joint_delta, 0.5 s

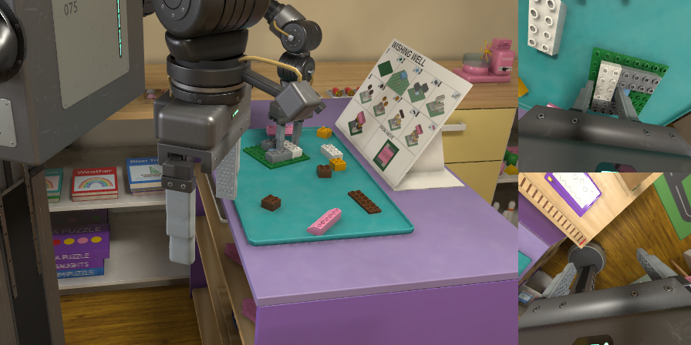R joints 145 45 -133 114 -76 33 149, 451 -368 1150, 0 0 -100, 0 -100 0, 110. L joints 87 81 -118 101 -62 -7 -111, 338 583 813, -3 3 -100, -64 -77 0, 40. Torso joints 751. Base. Camera 610 -820 1437, -21 87 -45, 96 26 5

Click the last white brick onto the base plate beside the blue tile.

R499500499499501499499500 L552508543508414519481506 B500500500
